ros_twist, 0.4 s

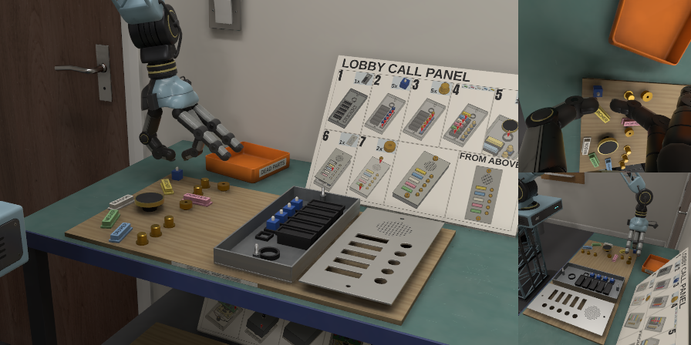R 763 28 58, 1 -18 -98, 6 -98 18, 17, tips 0 -21 158, 30 124 157, 0 19 160, -30 125 157. Camera -432 -747 557, 84 41 -35, 44 -90 1

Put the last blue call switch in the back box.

twist: {linear: {x: 0.004, y: 0.009, z: -0.013}, angular: {x: 0.00, y: -0.01, z: -0.04}}
gripper: {position: 0.016}
thumb: {thumb_x: 0.000, thumb_y: 0.000, thumb_z: 0.000}
index: {index_x: 0.000, index_y: 0.000, index_z: 0.000}
middle: {middle_x: 0.000, middle_y: 0.000, middle_z: 0.000}
ring: {ring_x: 0.000, ring_y: 0.000, ring_z: 0.000}
